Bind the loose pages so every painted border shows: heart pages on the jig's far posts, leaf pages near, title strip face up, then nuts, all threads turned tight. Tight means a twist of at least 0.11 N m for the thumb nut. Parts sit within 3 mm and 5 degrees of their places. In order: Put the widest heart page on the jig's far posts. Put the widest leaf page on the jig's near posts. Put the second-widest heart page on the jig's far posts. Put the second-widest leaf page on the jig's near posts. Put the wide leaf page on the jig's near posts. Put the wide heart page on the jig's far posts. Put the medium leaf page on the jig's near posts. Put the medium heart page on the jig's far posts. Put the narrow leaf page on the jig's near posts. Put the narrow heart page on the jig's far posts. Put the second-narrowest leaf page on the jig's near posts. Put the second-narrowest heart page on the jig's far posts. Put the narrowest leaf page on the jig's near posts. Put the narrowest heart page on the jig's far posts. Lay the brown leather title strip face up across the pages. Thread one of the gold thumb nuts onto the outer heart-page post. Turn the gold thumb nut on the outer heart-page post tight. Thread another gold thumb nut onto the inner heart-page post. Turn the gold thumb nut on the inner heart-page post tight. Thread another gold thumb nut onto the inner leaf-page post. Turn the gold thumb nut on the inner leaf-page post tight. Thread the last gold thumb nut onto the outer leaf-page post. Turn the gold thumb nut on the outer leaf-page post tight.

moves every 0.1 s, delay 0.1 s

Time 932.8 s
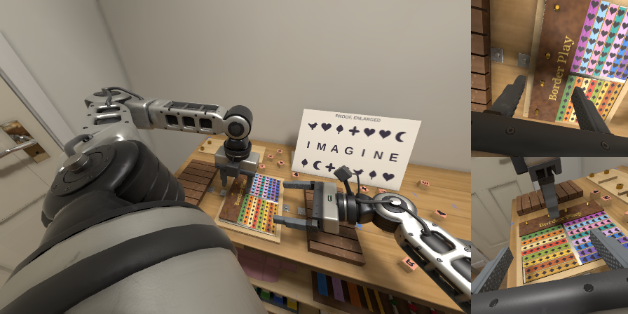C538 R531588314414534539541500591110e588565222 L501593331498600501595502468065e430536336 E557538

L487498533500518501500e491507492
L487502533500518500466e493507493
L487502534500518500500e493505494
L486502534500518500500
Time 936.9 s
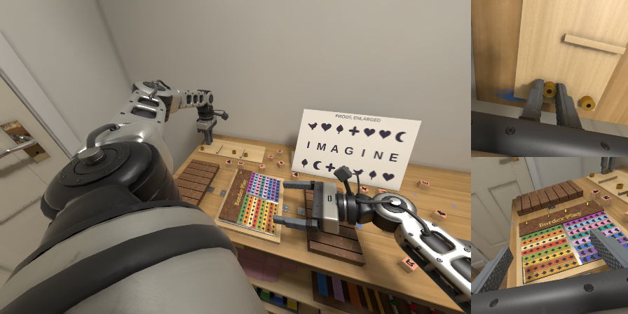C538 R531588314414534539541500591110e588565222 L469607413500600500470500405018e450534346 E557538

L502478498500499500500
L507474490500494501500
L511477481499487501500
L515485476499483500500
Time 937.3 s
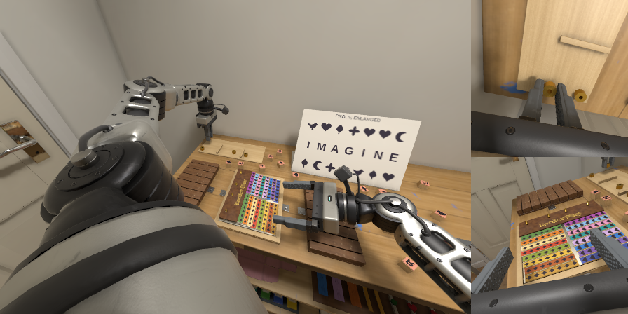C538 R531588314414534539541500591110e588565222 L470599411500600500474500403018e446532344 E557538

L516494474500482500500
L516497473500482500500
L517497473499482499500
L517497474499482499500
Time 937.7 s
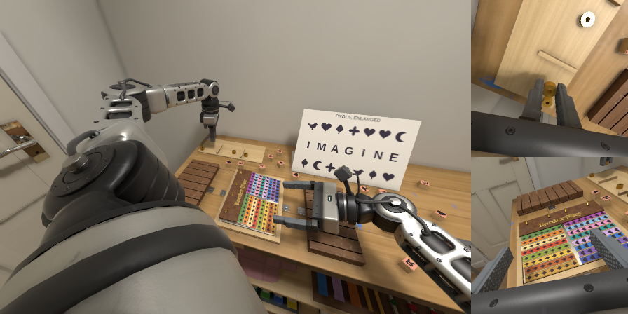C538 R531588314414534539541500591110e588565222 L477594400499600501500501400018e437534340 E557538

L517497474499481500500
L516497473500481500500
L516497473500482500500
L516496473499482500500
